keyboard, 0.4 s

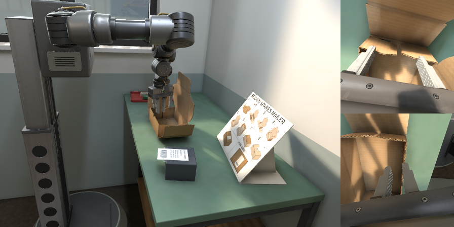R -21 426 1060, 4 100 3, -85 5 -52, 21. L -17 475 1247, -1 100 0, 97 1 26, 80. Base. Camera 1407, 2 38 92, 100 -6 0

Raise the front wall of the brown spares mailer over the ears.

R> d49 r16 s71 i1 q28 l5
